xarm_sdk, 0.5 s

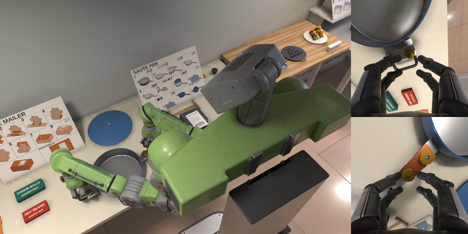R 496 116 887, 0 0 -100, 63 78 0, 32, tips 18 -24 147, 18 24 147, -18 23 147, -18 -23 147. L 418 507 918, 0 0 -100, -97 25 0, 33, tips 18 24 146, 18 -25 146, -18 -24 147, -18 24 147. Base. Camera -262 354 2041, 57 -28 -77, -48 -88 -3
right.set_servo_cartesian([495.9, 115.9, 886.7, 179.9, 0.1, 140.9])
right.set_gripper_position(217)
right.move_thumb(18.4, -24.2, 146.6)
right.move_index(18.4, 24.0, 146.5)
right.move_middle(-18.4, 23.3, 146.5)
right.move_ring(-18.4, -23.4, 146.7)
left.set_servo_cartesian([418.4, 506.7, 917.8, -180.0, -0.1, -104.7])
left.set_gripper_position(222)
left.move_thumb(18.5, 24.2, 146.4)
left.move_index(18.4, -24.7, 146.2)
left.move_middle(-18.4, -23.7, 146.7)
left.move_ring(-18.4, 23.9, 146.7)
base.move(0.0, 0.0, 0.0)

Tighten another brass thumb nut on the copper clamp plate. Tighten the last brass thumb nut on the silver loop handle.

right.set_servo_cartesian([499.3, 128.5, 886.0, 179.7, -0.1, 181.1])
right.move_thumb(18.4, -24.4, 146.3)
right.move_index(18.4, 24.1, 146.3)
right.move_middle(-18.4, 23.6, 146.1)
right.move_ring(-18.4, -23.7, 146.8)
left.set_servo_cartesian([418.3, 506.7, 917.8, -180.0, -0.1, -104.7])
left.set_gripper_position(218)
left.move_thumb(18.5, 24.4, 146.4)
left.move_index(18.4, -24.6, 146.4)
left.move_middle(-18.4, -22.9, 146.6)
left.move_ring(-18.4, 24.0, 146.7)
